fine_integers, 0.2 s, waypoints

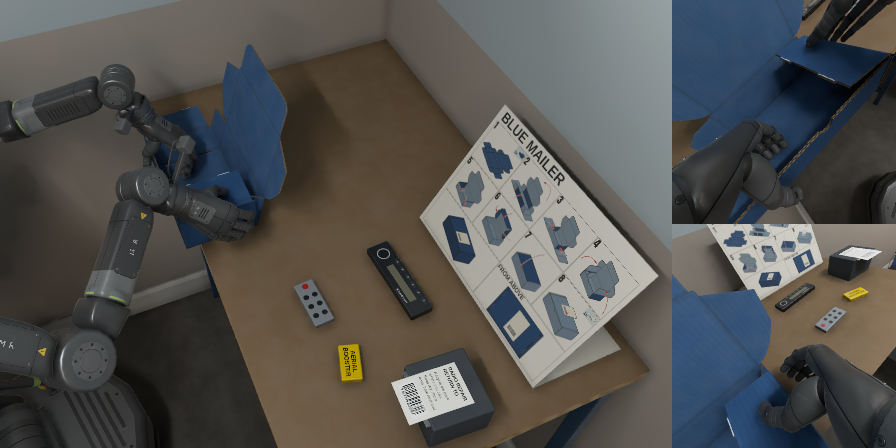R 587 -127 941, 55 44 -71, 38 -89 -26, 54, tips 28 13 123, 21 83 126, 4 81 125, -13 82 122, -28 85 109. L 540 87 884, -27 -4 -96, -85 48 21, 58, tips 15 -8 124, 20 -82 125, 4 -80 124, -12 -78 121, -28 -79 109. Base. Camera 244 -923 1941, 37 50 -78, 80 -60 0
58717,-12664,94053,-25670,-3855,-9303,5382,2846,1327,12257,2113,8291,12551,405,8127,12544,-1253,8204,12199,-2784,8539,10927,54011,8743,88412,14723,-24829,-1484,5774,1484,-847,12437,2046,-8242,12528,400,-8000,12352,-1240,-7763,12111,-2799,-7936,10903,0,0,0

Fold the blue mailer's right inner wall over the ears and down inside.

58168,-11969,91491,-26788,-2847,-9042,6579,946,27,12357,2130,8166,12541,403,8151,12540,-1253,8252,12196,-2781,8404,10908,53301,8921,86903,14530,-24534,-1793,5542,1482,-1096,12441,2061,-8127,12532,448,-8032,12516,-1234,-7657,12175,-2792,-7920,10904,21,13,9
